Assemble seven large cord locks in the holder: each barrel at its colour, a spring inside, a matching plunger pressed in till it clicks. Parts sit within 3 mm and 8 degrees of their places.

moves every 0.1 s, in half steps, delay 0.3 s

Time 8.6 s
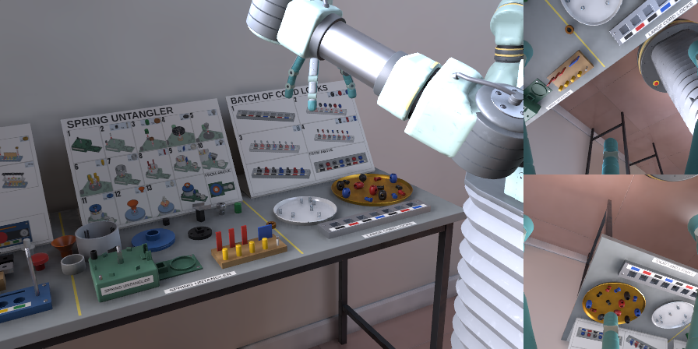C520 R632582529500600500404500471142t500418647i571541647m429541647e700539530 L528558526500600500596500529142t500582647i571459647m429459647e508509458

R501498498 L501498498
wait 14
R502496496
hold
hold
R504496497
hold
hold
Rt500495497i502501498m498501498
Rt500503501i493496502m507496502
Rt500511504
Rt500510504i492496503m508496503
Rt500511503i492496502m508496502
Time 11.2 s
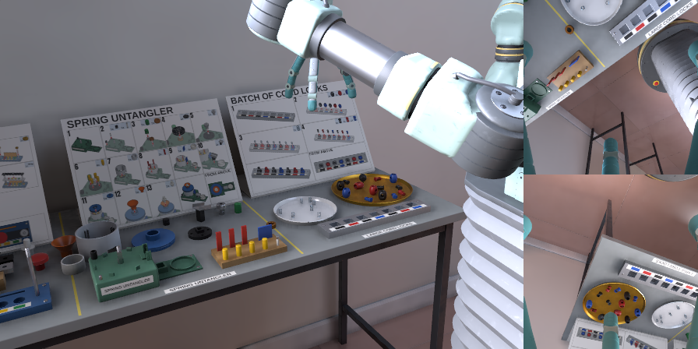C520 R632582529500600500404500471142t500416645i571541646m429541646e700539530 L528558526500600500596500529142t500582647i571459647m429459647e508509458

Rt500511503i492496502m508496502
Rt500511503i492495502m508495502
Rt500511502i493495501m507495501
Rt500511501i493495501m508495501
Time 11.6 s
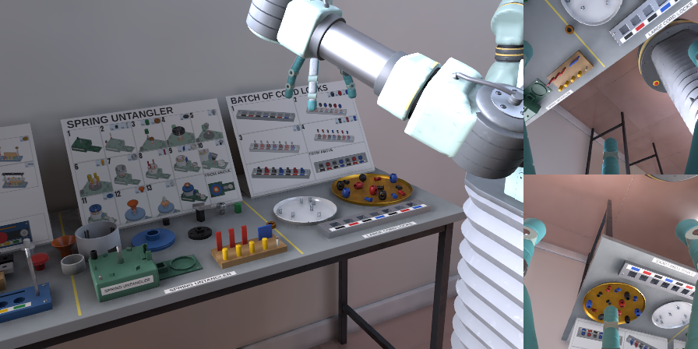C520 R632582529500600500404500471125t500429650i561536649m439536649e700539530 L528558526500600500596500529142t500582647i571459647m429459647e508509458

Rt500511501i492495501m508495501
Rt500511501i492496501m508496501
Rt500511500i492496500m508496500
Rt500511500i492496500m508496500
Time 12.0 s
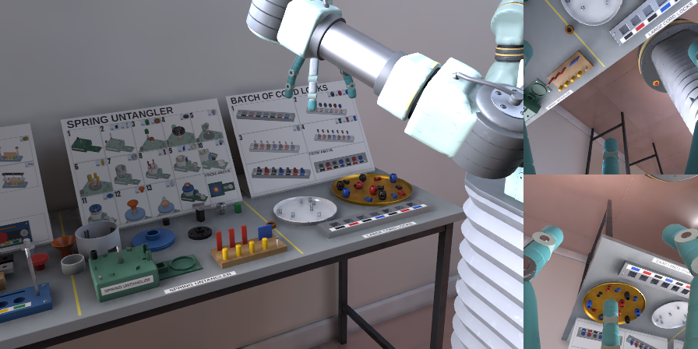C520 R632582529500600500404500471101t500444653i552530651m448530651e700539530 L528558526500600500596500529142t500582647i571459647m429459647e508509458

Rt500509499i492496500m508495500 L502496496
R501492498t500508499i492495500m507495500e497496501 L502490496e504496506
R501480498t500506499i493495500m507495500e497484501 L502480496e504484506
R501466498t500506498i493495499m508496499e497470501 L501466498e504470506
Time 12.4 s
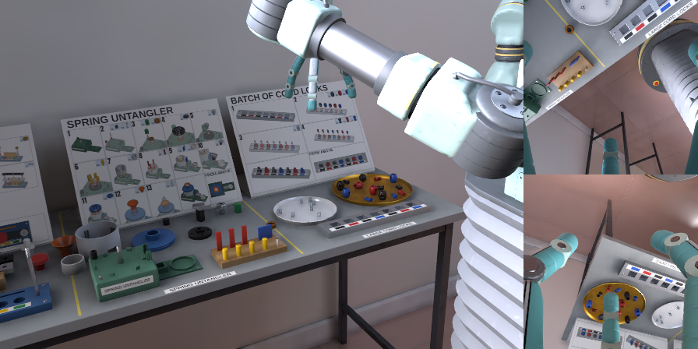C520 R632582529500600500404500471080t500456653i544525651m457525651e700539530 L528558526500600500596500529142t500582647i571459647m429459647e508509458

R502452496i492496499m508496499e497456501 L504452497e504458506
R502442496t500504498i492496499m508496499e497446501 L504440497e505448507
R502434496t500504498i492496499m507496499e497440501 L502434496e508442506
R501438498t500505498i495497499m505497499e497444501 L501438498e506446505
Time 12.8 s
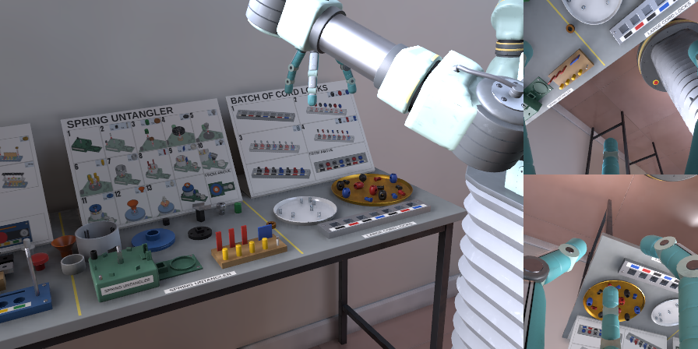C520 R632579529500600500404500471061t500465652i535520651m465520651e700536529 L528556526500600500596500529142t500582647i571459647m429459647e508506458

R501444498t500505498i497498499m503498499e497448501 L501444498e505450507
R501448498t500504498i498499499m502499499e497450501 L501446498e503452508
R501446498t500503498i498499499m502499499e497450501 L501446498e504450506
R501446498i498499499m502499499e497450501 L502446496e504450506
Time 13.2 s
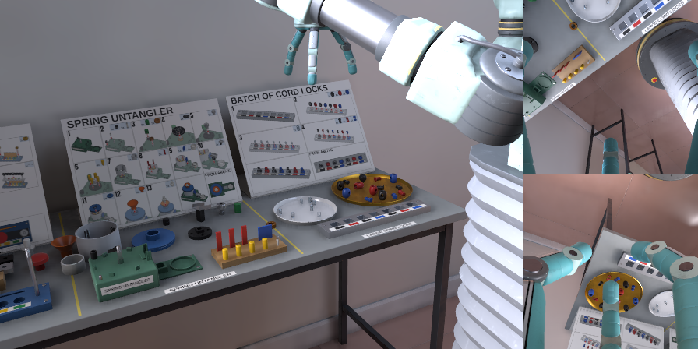C520 R632567529500600500404500471043t500472649i526515650m474515650e700526529 L528544526500600500596500529142t500582647i571459647m429459647e509496458

R502448496i498499499m502499499e497452501 L502450496e504452506
R502450496i498499499m502499499e497452501 L502450496e504454506
R502452496i498499499m502499499e499454502 L501452498e503456508
R501450498i499499499m501499499e499452502 L501448498e503454508
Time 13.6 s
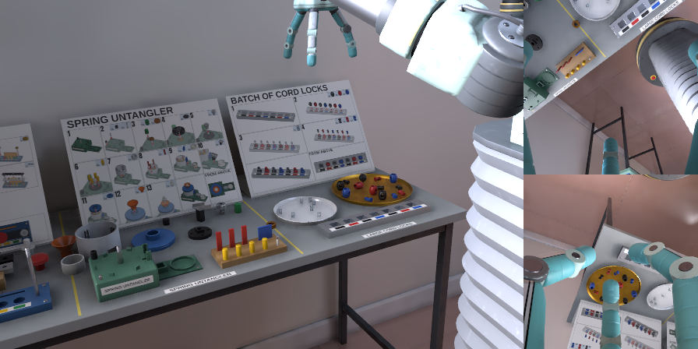C520 R632558529500600500404500471037t500475647i524514649m476514649e700517529 L528535526500600500596500529142t500582647i571459647m429459647e509487458

R501446498i499499499m501499499e497450501 L502446496e503450508
R501444498e497448501 L502444496e504448506
R502446496e497450501 L502444496e504450506
R502452496e499454502 L504450497e503454508
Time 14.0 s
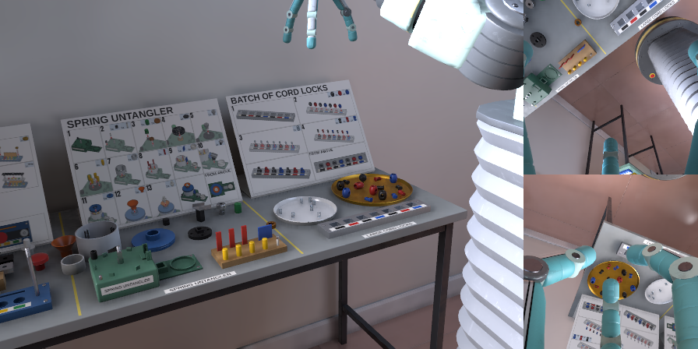C520 R632550529500600500404500471034t500475647i522513647m478513647e700508529 L528526526500600500596500529142t500582647i571459647m429459647e509479458

R502462496e499460502 L503460499e500460509
R501476498 L503476499e500474509
L501490498
hold
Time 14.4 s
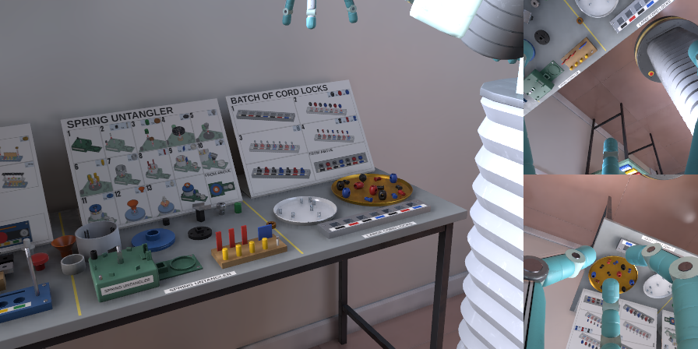C520 R632541528500600500404500471033t500475647i521512647m479512647e700499529 L528517526500600500596500529142t500582647i571459647m429459647e508469458

hold
hold
hold
hold
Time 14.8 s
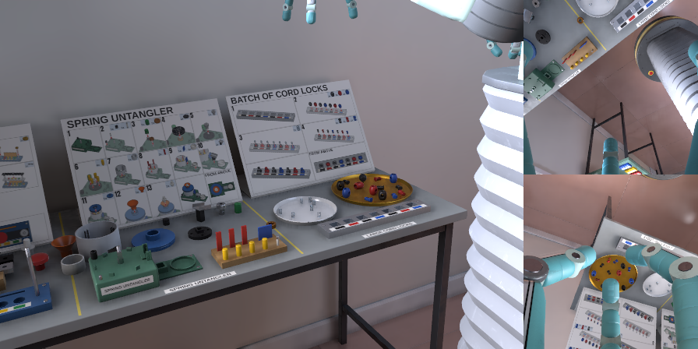C520 R632539529500600500404500471033t500475647i521512647m479512647e700496530 L528516526500600500596500529142t500582647i571459647m429459647e508466458

B500500502
B500500507
R501496498 B501501514
B502502521
B502502529
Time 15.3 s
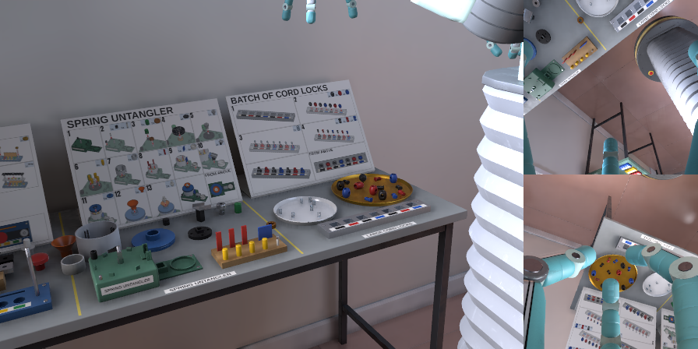C520 R631539529500600500404500471033t500475647i521512647m479512647e700496530 L528515525500600500596500529142t500582647i571459647m429459647e508466458

B503502537
B503503544
B503503550
B504504556
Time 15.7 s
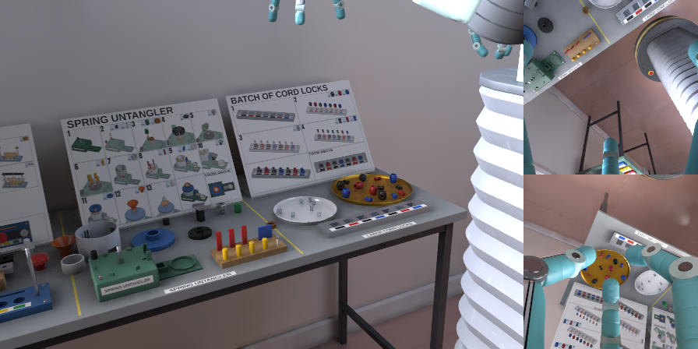C520 R624539529500600500406500465033t500475647i521512647m479512647e692495534 L521515520500600500594500535142t500582647i571459647m429459647e505466451

B505504561
B505505566
B504505571
B505505576
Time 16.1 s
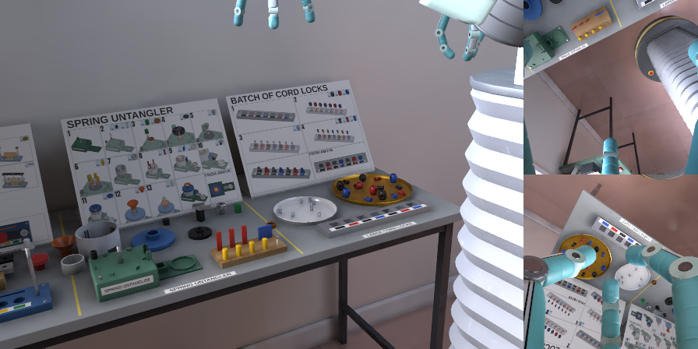C520 R604539528500600500413500450033t500475647i521512647m479512647e673495543 L503515501500600500587500550142t500582647i571459647m429459647e499466434

L503496495 B505505579
B505505582
B505506584
B506506586
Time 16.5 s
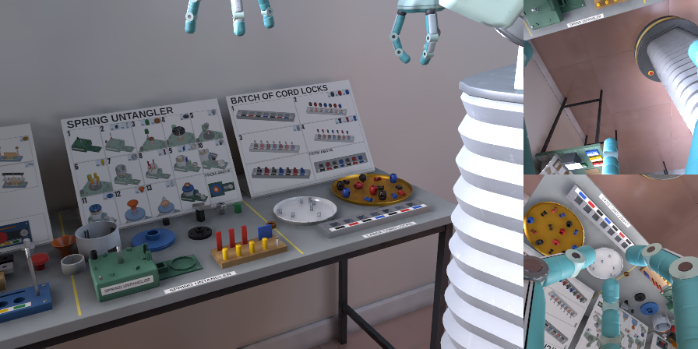C520 R577539521500600500426500433033t500475647i521512647m479512647e643495550 L485515474500600500574500567142t500582647i571459647m429459647e496466408

B506506586
B506506586
B506506586
B506506585
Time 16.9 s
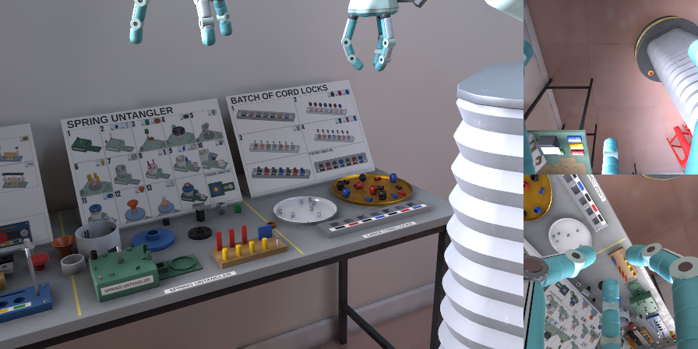C520 R550539506500600500445500417033t500475647i521512647m479512647e607495551 L472515438500600500555500583142t500582647i571459647m429459647e499466377

B505505582
B505505579
B505505577
B505505573
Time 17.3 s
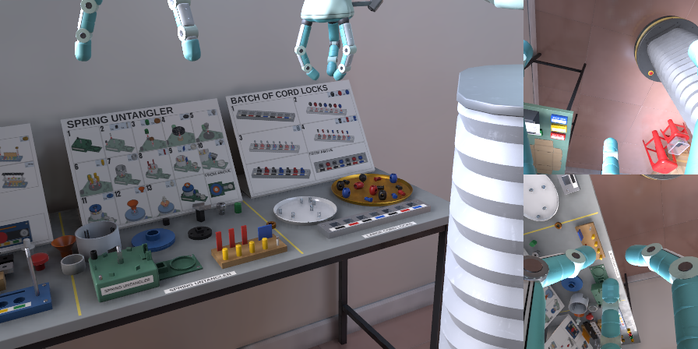C520 R527539485500600500467500405033t500475647i521512647m479512647e570495542 L468515399500600500533500595142t500582647i571459647m429459647e510466347

B505505568
B505504563
B504504558
B503503552
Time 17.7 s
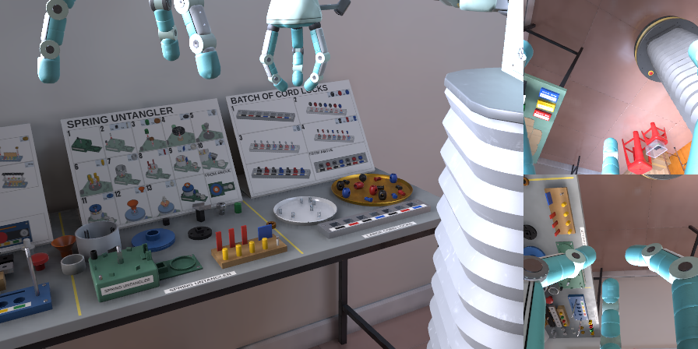C520 R512539462500600500489500401033t500475647i521512647m479512647e541495527 L474515365500600500511500599142t500582647i571459647m429459647e526466323

B503503545
B503502538
B502502531
B501502524
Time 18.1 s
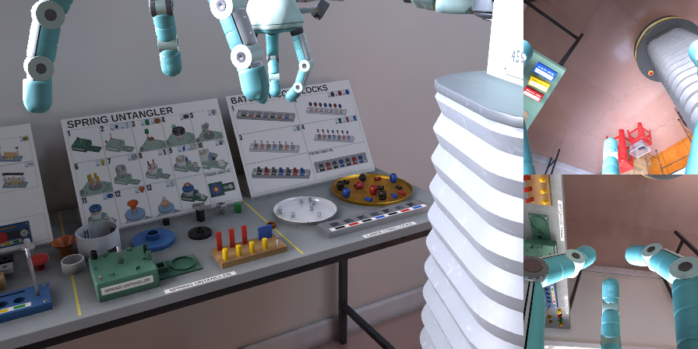C520 R503539442500600500506500400033t500475647i521512647m479512647e521495511 L482515341500600500494500600142t500582647i571459647m429459647e541466307

B501501517
B501500509
hold
hold
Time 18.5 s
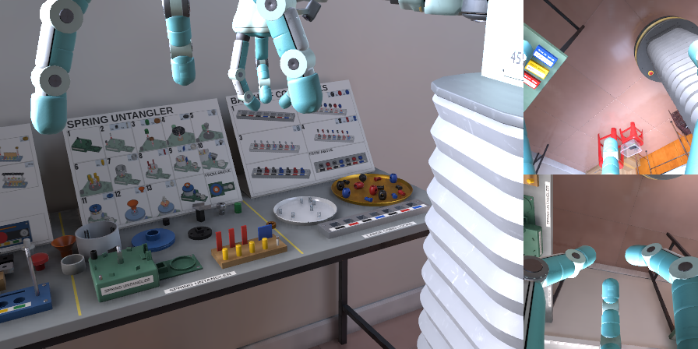C520 R501539433500600500514500401033t500475647i521512647m479512647e511495501 L487515330500600500486500599142t500582647i571459647m429459647e551466300

hold
hold
hold
hold
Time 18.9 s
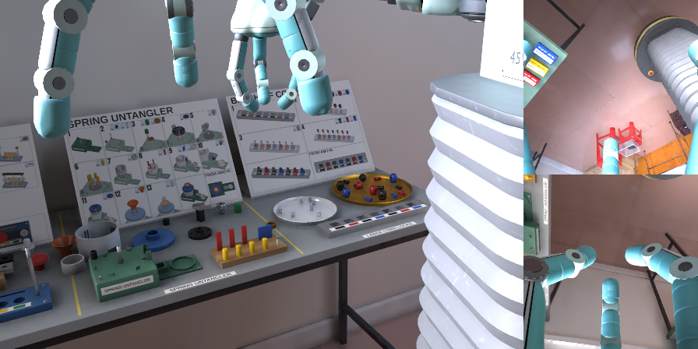C520 R500539431500600500515500401033t500475647i521512647m479512647e509495499 L489515328500600500485500599142t500582647i571459647m429459647e553466299

hold
R504500500498498499500
R506502496496496498500
R512506490494492495500
R514510485490490493500
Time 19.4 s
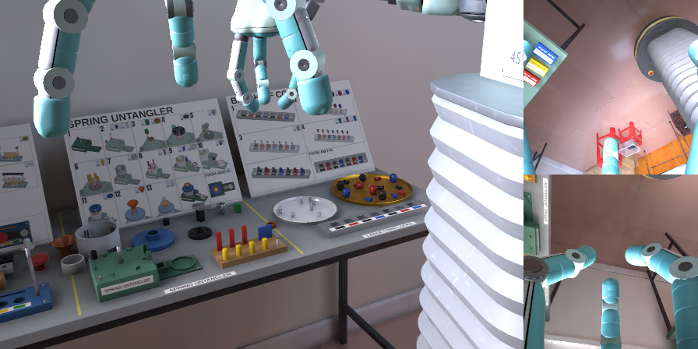C520 R500539431500600500515500401033t500475647i521512647m479512647e509495499 L489515328500600500485500599142t500582647i571459647m429459647e552466299

R520514478485486490500
R524516474481482488500e499530502
R530518470476480486500e500538504
R535518466472478484500e501540507
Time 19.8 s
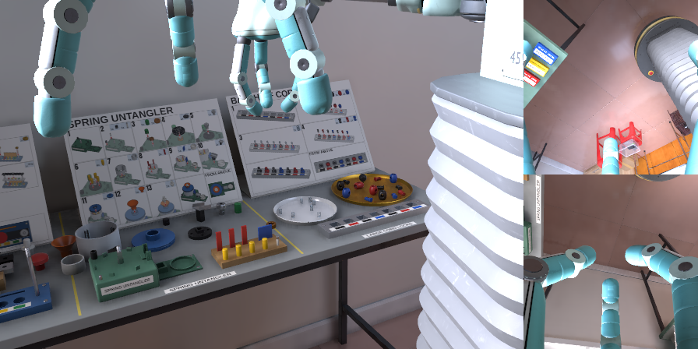C520 R501540430502600498518497402033t500475647i521512647m479512647e509498499 L489515328500600500485500599142t500582647i571459647m429459647e552466299

R539516461469476482500
R544516457463474480500
R546510451459474480500e505564503
R550504449452476479500e510566507
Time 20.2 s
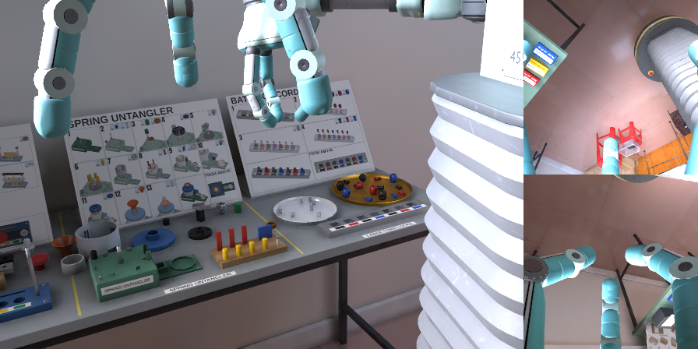C520 R506543424512598485529482406033t500475647i521512647m479512647e509504500 L488515328500600500485500599142t500582647i571459647m429459647e552466299

R552496448447478476500e514568512
R554490449443480476500e519578512
R552478448439484474500e522582513
R546466451435490474500e529584514
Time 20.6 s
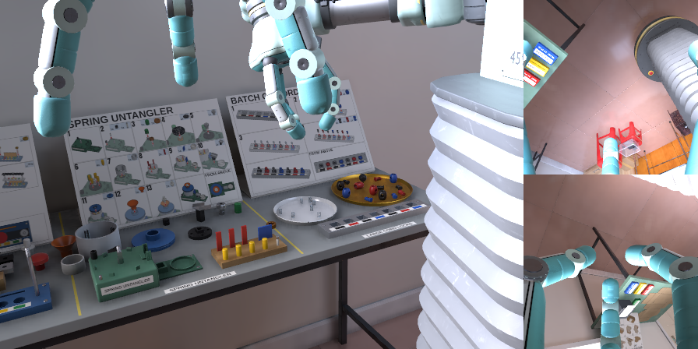C520 R514545415527590465539456419033t500475647i521512647m479512647e510514501 L488515328500600500485500599142t500582647i571459647m429459647e552466299

R540456455430496475500e536590518
R529446463426502473500e542590519
R517436470425510472500e548590519
R500430482426518470500e555588520
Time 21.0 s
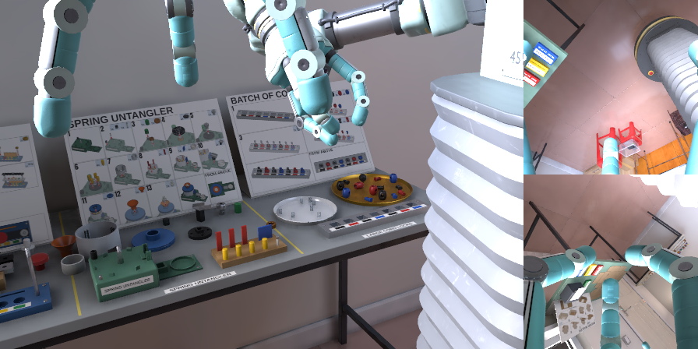C520 R524542405544567440538426445033t500475647i521512647m479512647e514528503 L489515328500600500485500599142t500582647i571459647m429459647e552466299

R483426494426526470500e561588521
R464428509426534468500e569586523
R443434525432544466500e575584524
R423446543437552465500e583578525
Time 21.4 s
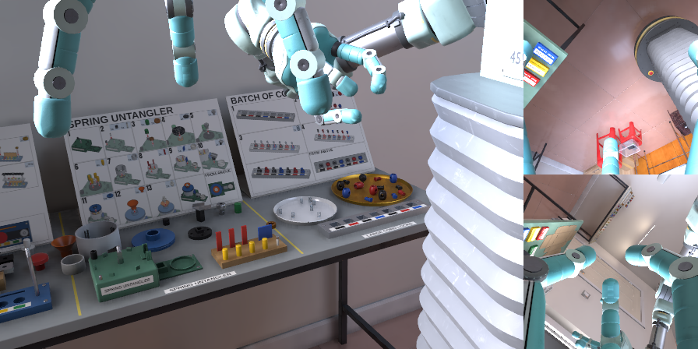C520 R527531398549526417522404482033t500475647i521512647m479512647e522543507 L489515328500600500485500599142t500582647i571459647m429459647e552466299

R408462560443560463500e590574524
R395482578449566459500e595568524
R387506594459570457500e599562524
R384534610467574453500e603556526
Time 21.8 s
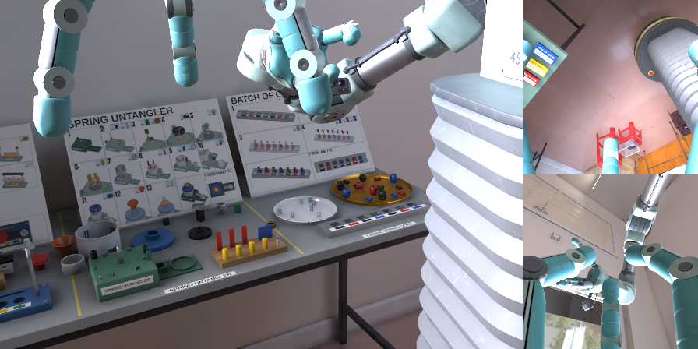C520 R517518401528481406503402521033t500475647i521512647m479512647e534557512 L489515328500600500485500599142t500582647i571459647m429459647e552466299

R386560622477576451500e606546525
R395588636486576446500e609538527
R411614645497574443500
R430638651505572440500
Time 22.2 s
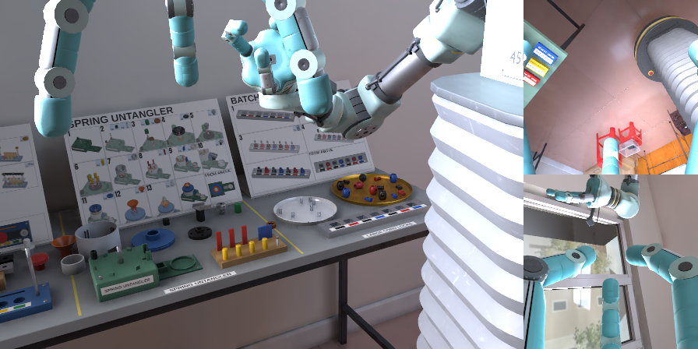C520 R496517416481455413494412547033t500475647i521512647m479512647e551568517 L489515328500600500485500599142t500582647i571459647m429459647e552466299

R453656655513568437500e609512527
R479668657519564434500e608504524
R506674659525558430500e604494524
R532672656528550429500e597484525
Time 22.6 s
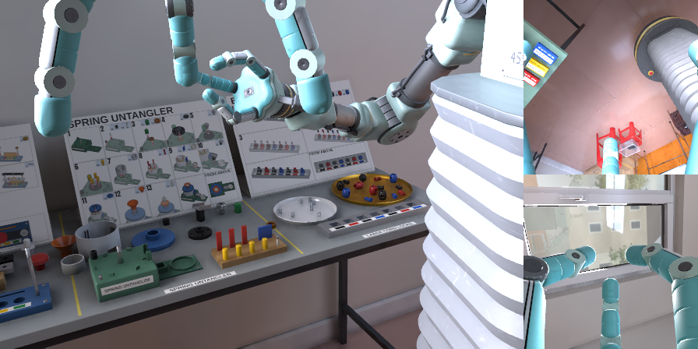C520 R479532438437464431489416554033t500475647i521512647m479512647e571572523 L489515328500600500485500599142t500582647i571459647m429459647e552466299

R555662652528544429500e588480525
R573648641526538428500e580476524
R588632630525530430500e570472521
R599612620523524431500e562470519
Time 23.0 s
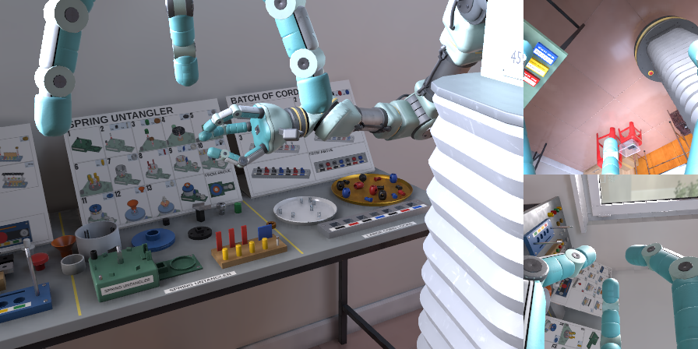C520 R476567471408508462473417549033t500475647i521512647m479512647e590571529 L489515329500600500485500599142t500582647i571459647m429459647e552466299

R607596608521518435500e556470518
R612578598520514436500e549470518
R616562586517510439500e543468517
R615544574515504443500e537468516
